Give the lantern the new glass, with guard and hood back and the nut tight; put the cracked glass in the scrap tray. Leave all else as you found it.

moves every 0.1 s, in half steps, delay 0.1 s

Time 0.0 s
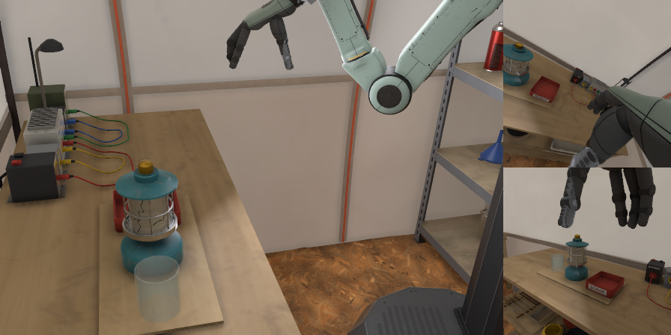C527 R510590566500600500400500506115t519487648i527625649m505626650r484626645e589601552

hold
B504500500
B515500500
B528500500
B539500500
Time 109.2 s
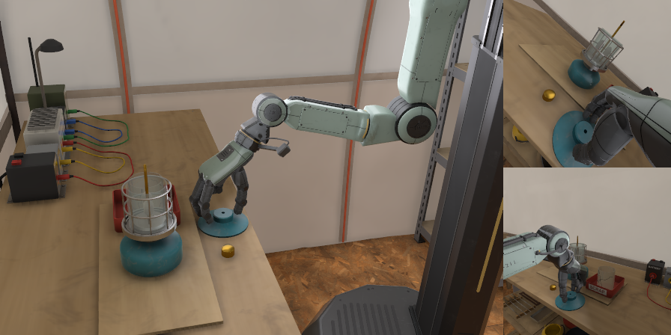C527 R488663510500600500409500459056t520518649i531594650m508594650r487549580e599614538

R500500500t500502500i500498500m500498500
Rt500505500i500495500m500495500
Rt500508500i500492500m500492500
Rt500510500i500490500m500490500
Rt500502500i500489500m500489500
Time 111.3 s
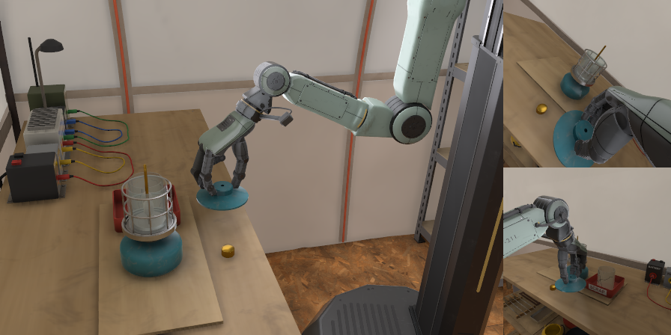C527 R488642510499600500409499459040t520526649i531585650m508585650r486551568e594614538

R487396486
R477402477
R467406467
R458414454
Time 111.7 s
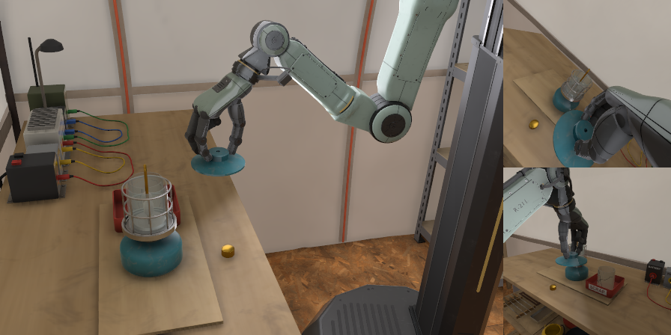C527 R485619507499600500409499459040t520526649i531585650m508585650r486551568e580612535

R450424448
R443434442
R440442435
R439450432
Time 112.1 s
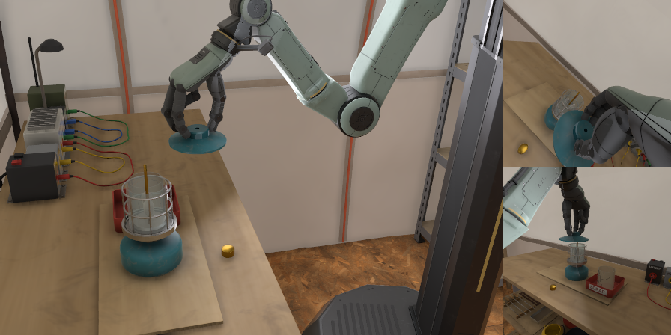C527 R474602496500600500409500459040t520526649i531585650m508585650r486551568e559605528

R437456432
R437464434
R440478437
R453510451
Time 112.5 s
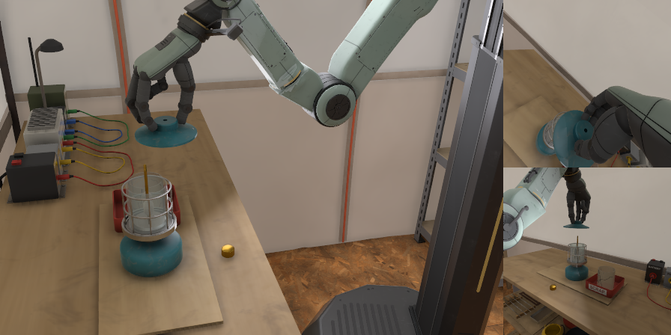C527 R460593481501600500409501459040t520526649i531585650m508585650r486551568e544595518

R469540467
R484552483
R495548497
R499530502
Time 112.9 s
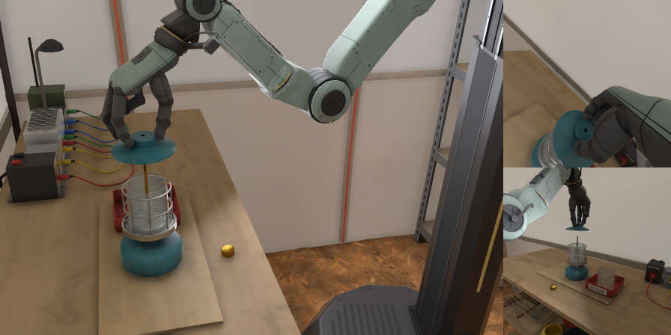C527 R453599472501600500409501459040t520526649i531585650m508585650r486551568e542592515

hold
hold
R502500501
hold
hold
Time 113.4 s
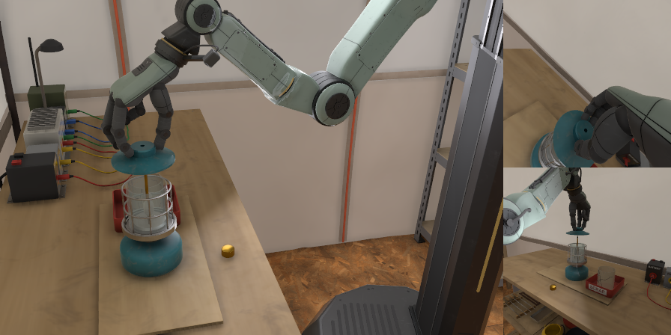C527 R453602472500600500409500459040t520526649i531585650m508585650r486551568e544594516

hold
R502508501
R502518501
R502526501
R502530501
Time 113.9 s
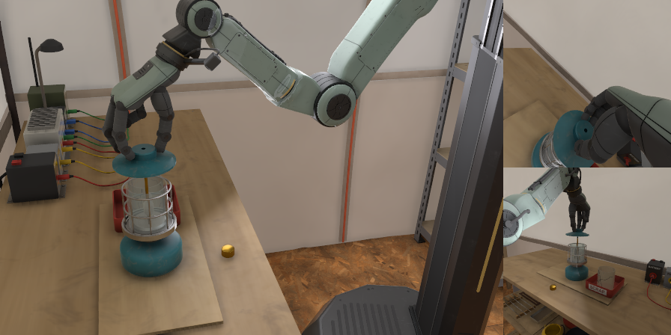C527 R453605472500600500409500459040t520526649i531585650m508585650r486551568e545595516

R500536500
R500542500
R502536501
R500526500t501509499i499495499m500496499
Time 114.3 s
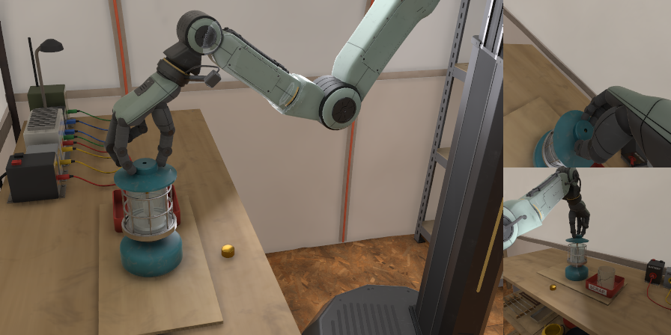C527 R453613472500600500409500459040t520526649i531585650m508585650r486551568e548597517

R500512500t500503500i500498500m500499500
Rt500500499i500501500m500501500
Rt500499500
Ri500501500m500501500
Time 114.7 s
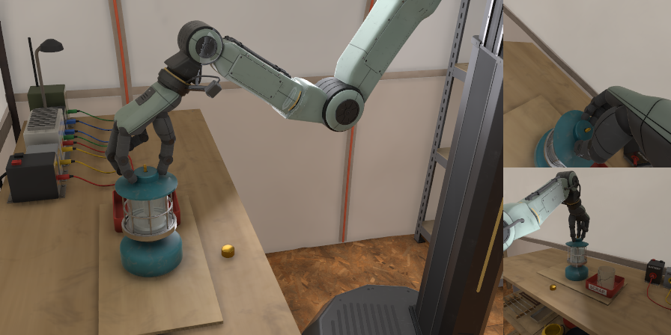C527 R453616472500600500409500459042t520525649i531586650m508586650r486551568e549598518

Rt500499500i500501500m500501500
Rt500497500i500503500m500503500
Rt500494500i500507500m500506500r500499503
Rm500506500r501498507
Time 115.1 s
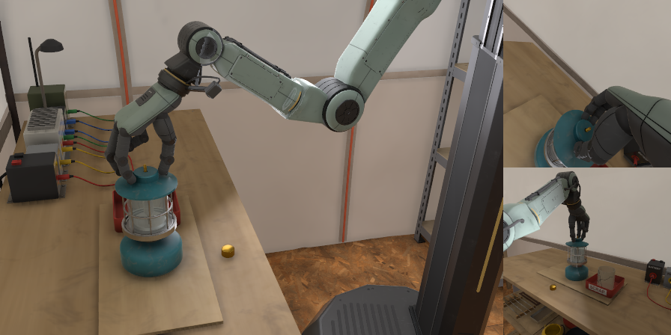C527 R453616472500600500409500459047t520522649i531589650m508589650r486551568e549598518

Rr501497508
Rr500499507
Rr500500505
Rr500500503
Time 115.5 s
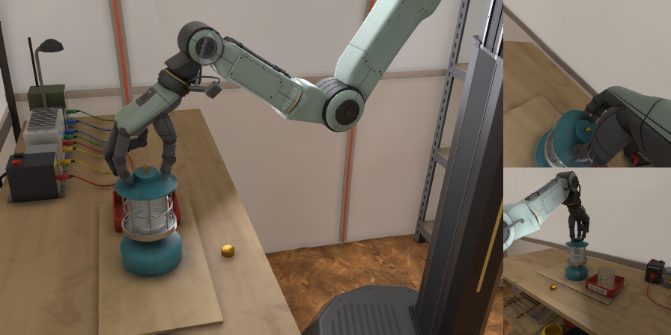C527 R453616472500600500409500459056t520518649i531594650m508594650r486549577e549598518

hold
hold
R500478500t500504500i500496500m500496500r500500501
R502452501t500505500i500495500m500495500
R512436503t500505500i500495500m500495500
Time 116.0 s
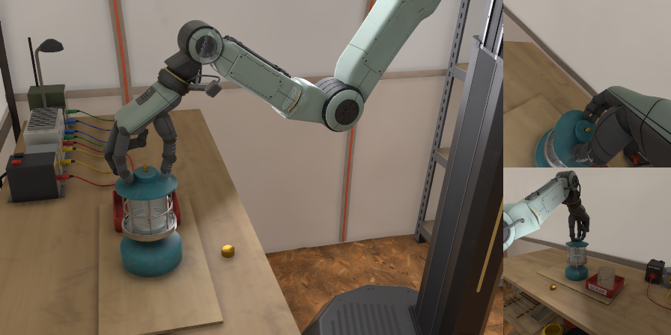C527 R453614472500600500409500459055t520519649i531593650m508593650r487548579e549598518

R523434506t500504500i500495500m500495500
R545462510t500504500
R567498513t499500500i499499500m500499500
R582530517t500504499i499497499m500498499r500500499
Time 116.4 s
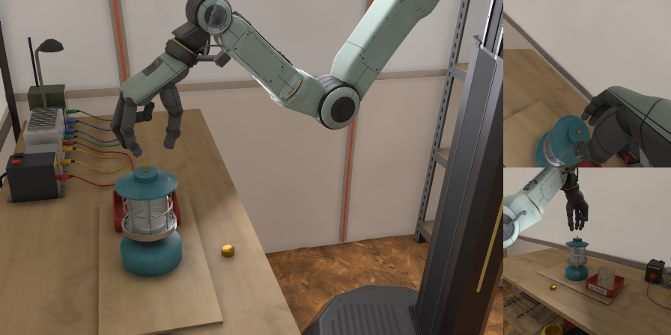C527 R458602474499600500409499459042t520525649i531586650m508586650r487548580e548597517

R590550519t500501500i500499500m500499500r500500499
R589564517t500502500i500499500
R581570515t500506499i500497499m500497499r500500498
R571580514t500501500i500501500m501500500r500500501
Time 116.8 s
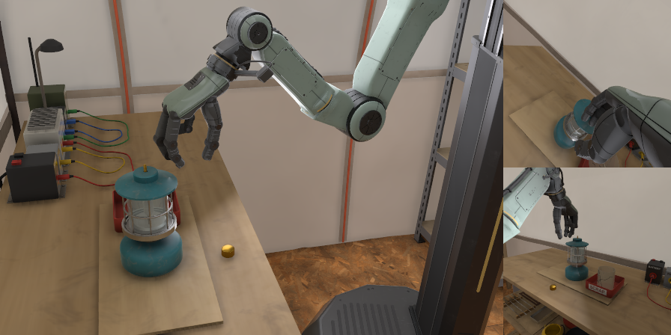C527 R477612477499600500409499459039t520527649i531585650m508585650r487548579e566607523

R559590513r500500501
R543598509t500497501i500502501m500502501
R530602506
R515606504
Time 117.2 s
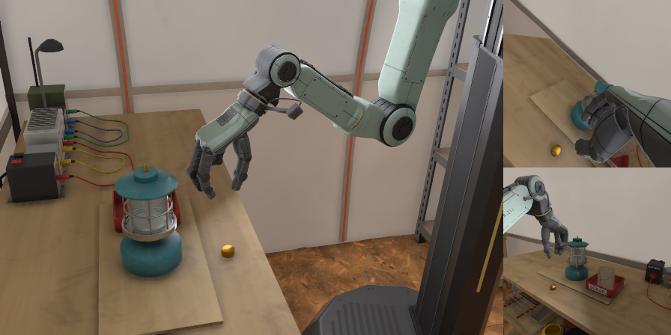C527 R490631480500600500409500459038t520528649i531585650m508585650r487548580e585612531

R506604502
R502582501
R500558500
R500528500
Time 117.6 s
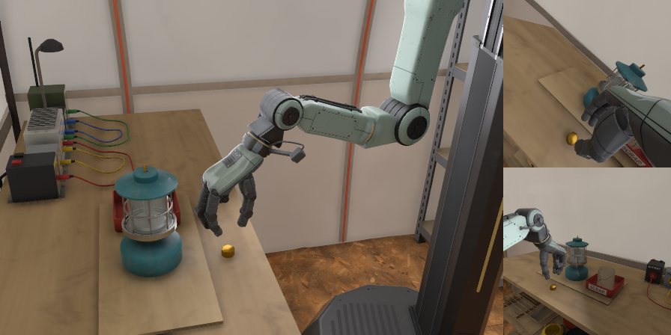C527 R493653481500600500409500459039t520527649i531585650m508585650r487548580e593614535

R500508500
hold
hold
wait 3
R500512500500502500500
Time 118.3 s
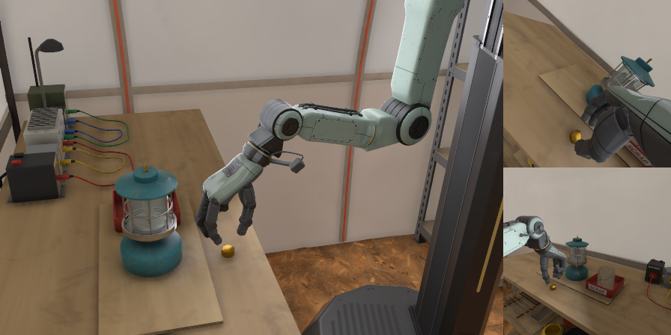C527 R493657481500600500409500459039t520527649i531585650m508585650r487548580e594614535

R500524500
R500530500
R500532500
R500530500
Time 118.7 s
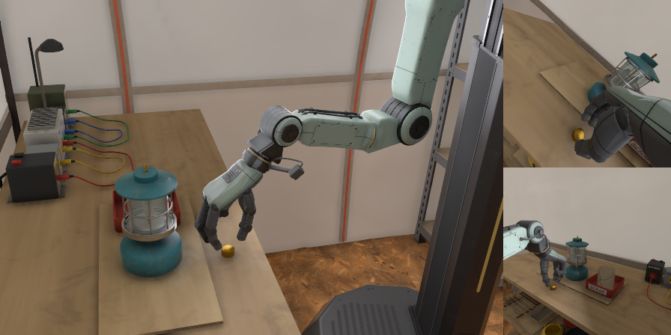C527 R493661481500600500408500460039t520527649i531585650m508585650r487548580e595614536

R500524500
R500514500
R500504500
hold
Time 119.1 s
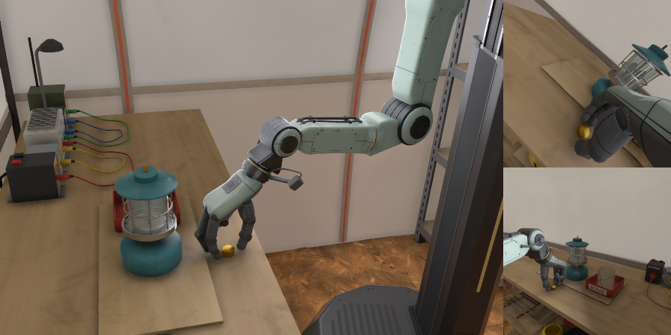C527 R493666481500600500408500460039t520527649i531585650m508585650r487548580e595614536

Rt500503500i500498500m500498500
Rt500507500i500494500m500494500
Rt500510500i500491500m500491500
Rt500511500i500490500m500490500
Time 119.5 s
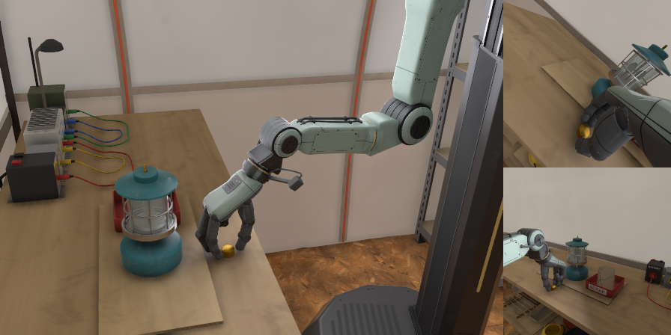C527 R493667481500600500408500460030t520532649i531581650m508581650r487548580e595614536

Rt500505500i500494500m500494500
Rt500501499i500498499m500499499
Rt500505498i500498499m500498498r500500499
Rt501510497i499496499m500496498r500500497
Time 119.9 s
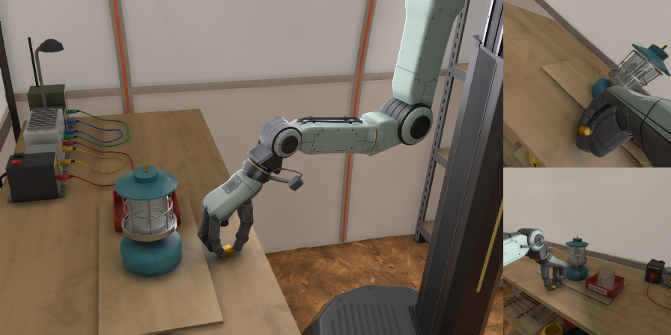C527 R493666481500600500408500460022t520535649i531575650m508576650r487548580e595614536

Rt501512497i499495499m500495498r500500496
hold
Rr500500497
Rr500500497
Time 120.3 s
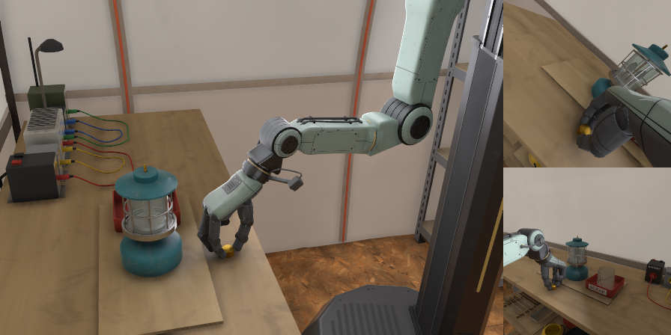C527 R493667481500600500408500460019t520537648i531575650m508576650r487549576e595614536

Rr500500497
R500496500r500501497
R500478500
R500456500r500501497
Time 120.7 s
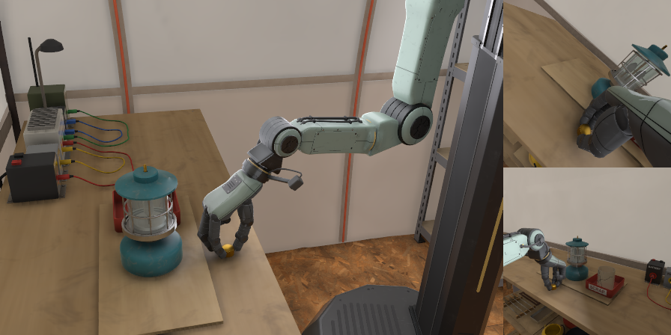C527 R493666481500600500408500460019t520537648i531575650m508576650r487549571e595614536

R500430500
R500410500r500501497
R500400500
R500398500
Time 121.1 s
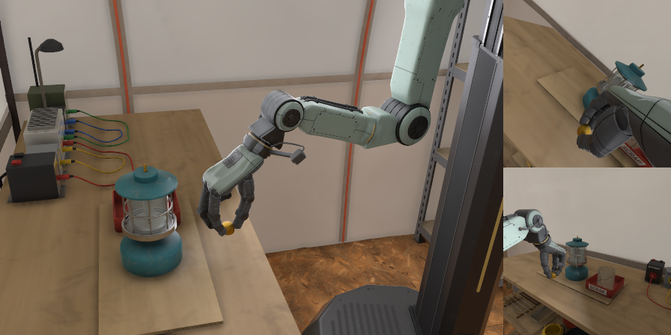C527 R493649481499600500408499460019t520537648i531575650m508576650r486550568e593614535

R498396499
R496398499
R488400497
R477400494
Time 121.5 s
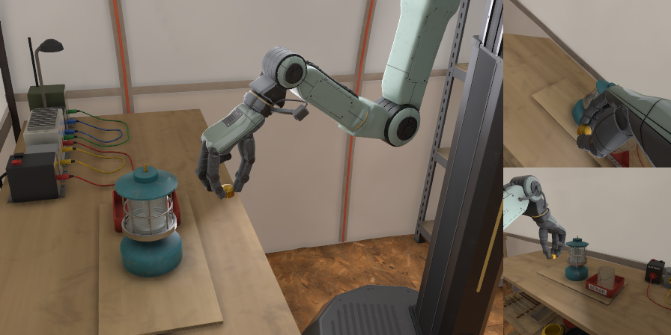C527 R492626481499600500408499460019t520537648i531575650m508576650r486551568e586613531

R461406492
R447414490
R433424487
R423436486
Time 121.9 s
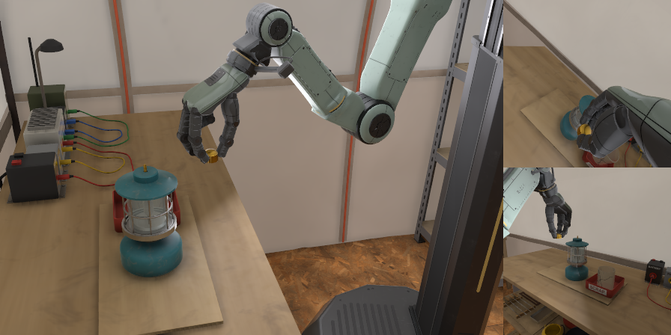C527 R483606479500600500408500460019t520537648i531575650m508576650r486551568e569608523

R417444485
R413454484
R417472485
R427492485
